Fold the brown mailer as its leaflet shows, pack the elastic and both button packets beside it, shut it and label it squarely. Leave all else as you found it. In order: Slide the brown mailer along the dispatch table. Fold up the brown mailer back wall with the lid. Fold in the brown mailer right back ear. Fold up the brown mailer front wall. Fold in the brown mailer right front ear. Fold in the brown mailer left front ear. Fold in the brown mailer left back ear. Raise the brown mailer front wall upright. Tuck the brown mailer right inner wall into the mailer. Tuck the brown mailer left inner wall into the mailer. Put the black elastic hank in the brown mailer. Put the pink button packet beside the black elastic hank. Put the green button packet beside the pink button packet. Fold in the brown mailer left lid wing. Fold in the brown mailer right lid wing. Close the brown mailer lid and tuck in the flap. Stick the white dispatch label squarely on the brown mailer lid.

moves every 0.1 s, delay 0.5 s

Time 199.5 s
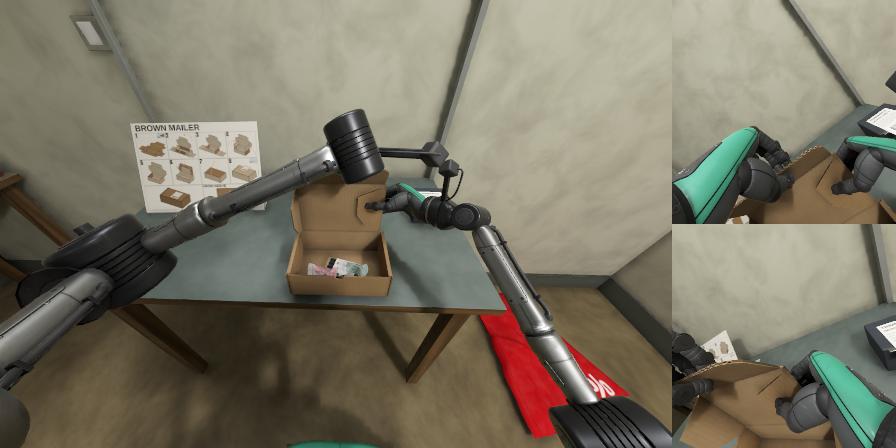C541 R519584367407535514516503599003t514537622i517554624m504556624r487558621l472561609e583598259 L510559359501590543496543410002t515462624i521444625m504446625r486447622l472448609e431558300

L495486532487500501500t500519500i500482500m500482501r501484501l499481500
L496496535488500500500t500514500i500486500m500484501r501487501l500485499
L495505535488499500500
L496514528489499500500
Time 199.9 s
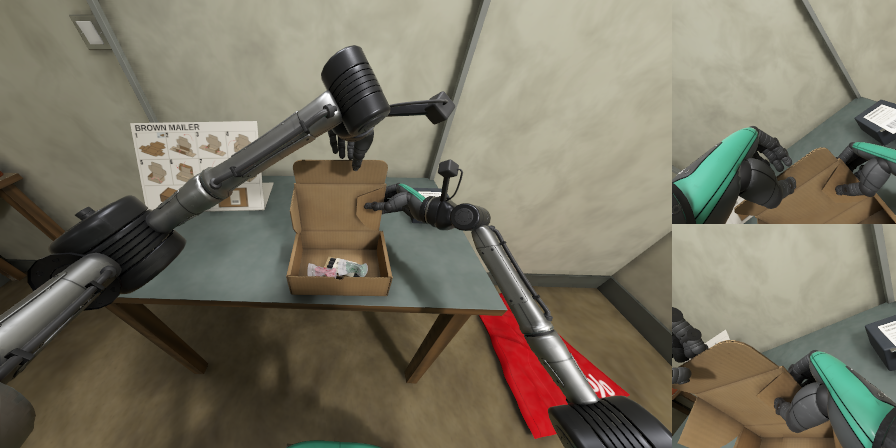C541 R519584367407535514516503599003t515537622i521554624m504556624r488559621l472560609e583597259 L508551362501596530496530405026t515474624i522433625m504433624r487433621l472432609e435551302

L497519520490500501500l500499500
L498519508490500501500l500501501
Rt500519493r500497498 L499515498491500500500l500500501
L499511489492500500500
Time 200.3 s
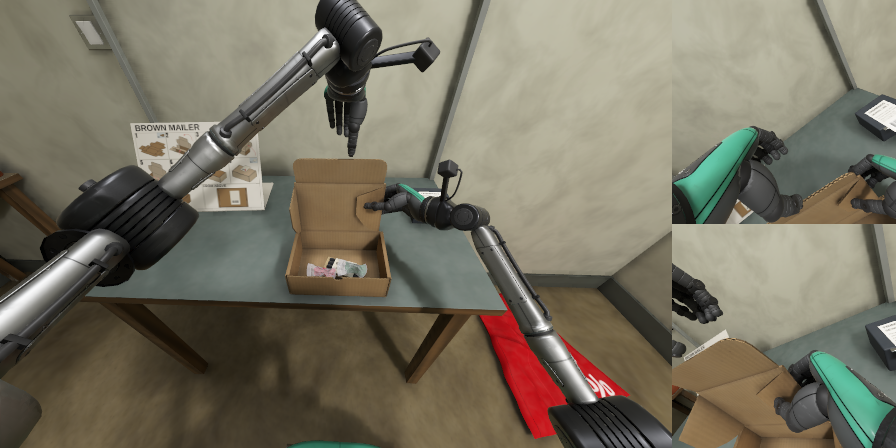C541 R519584367407535514516503599003t515537622i521555624m504556624r488558621l472559609e583598259 L507549375500599511496511401064t515493624i522414625m504413626r488414622l472411609e443543303

L499509485493500500500
L499508485493500500500
L499511487493500501500e495498501
L499514490492500501500e495496501
